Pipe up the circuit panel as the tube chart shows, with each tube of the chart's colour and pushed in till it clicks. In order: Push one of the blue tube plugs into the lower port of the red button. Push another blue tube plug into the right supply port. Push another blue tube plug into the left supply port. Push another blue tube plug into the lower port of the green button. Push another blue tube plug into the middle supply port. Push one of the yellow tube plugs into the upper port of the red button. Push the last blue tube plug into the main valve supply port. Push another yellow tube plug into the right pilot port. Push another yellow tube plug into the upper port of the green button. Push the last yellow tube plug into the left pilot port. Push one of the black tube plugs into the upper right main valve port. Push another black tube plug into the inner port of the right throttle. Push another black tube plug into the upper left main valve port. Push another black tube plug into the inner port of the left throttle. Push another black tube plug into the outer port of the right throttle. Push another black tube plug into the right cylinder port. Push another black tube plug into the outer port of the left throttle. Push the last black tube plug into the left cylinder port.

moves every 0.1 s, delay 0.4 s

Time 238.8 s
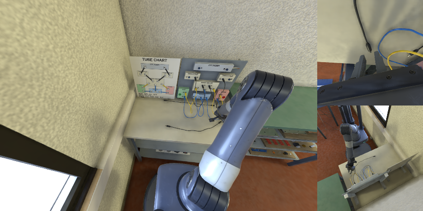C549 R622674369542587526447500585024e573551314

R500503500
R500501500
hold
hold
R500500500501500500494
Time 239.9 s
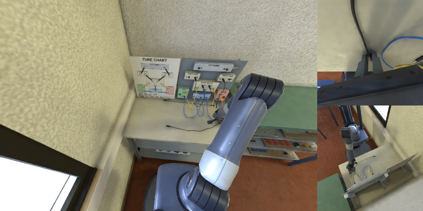C549 R623681369543586526448500586012e576556318

R500487499
R501476497500497500500
R503467495500493500500
R504466494500491500500
R505470494500491500500
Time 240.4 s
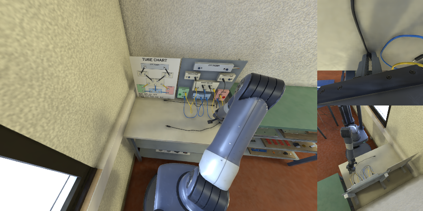C549 R623679369543586526448500586011e575556318

R505473494500491499500
R505473494500490499500
R505473494500489500500
R506473493500489500500
R505472493500489500500
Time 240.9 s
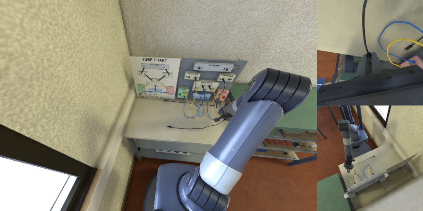C549 R625663367539587532437500578011e572546307

R505471493499489500500
R508461494499485500500
R509453497500482500500
R509452511500482500500
R509455528500483500500
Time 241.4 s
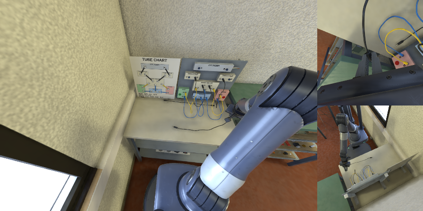C549 R627649363532586539423500564011e570539296

R510459543500484500500
R510463550500486500500
R509470553500487499500
R508478551501488499500
R508488547501489500500
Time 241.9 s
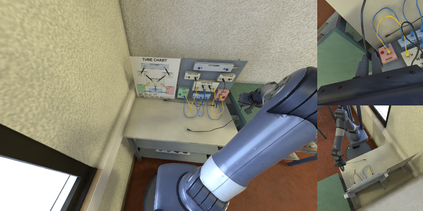C548 R632624370518587546407500537011e568535289

R508496540501490500500
R505500530501493500500
R502500519501496500500
R501499509
hold
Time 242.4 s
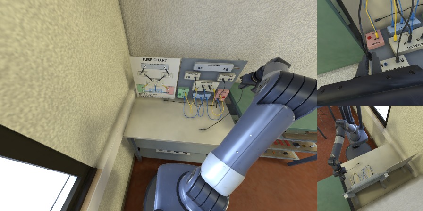C549 R637613397507587549401500515011e577546303

hold
hold
hold
hold
hold
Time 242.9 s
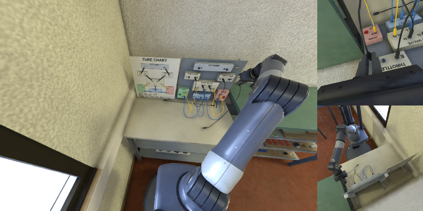C549 R638613404505587550400500509011e581553310

hold
R500499499500499500500
hold
hold
R494502503
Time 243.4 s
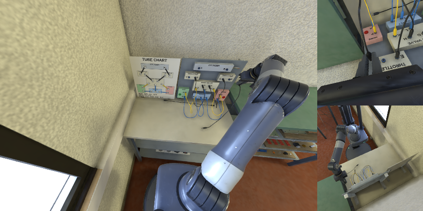C549 R638613404505587550400500510011e581553310

R488504508
R484506512
R483507514
R488505514
R494502512
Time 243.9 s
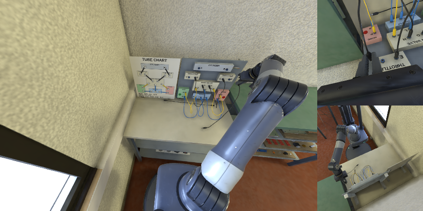C549 R636614405504587550400500509011e581553311

R499499510
R500499508
R500499508
R500499509
R501500510
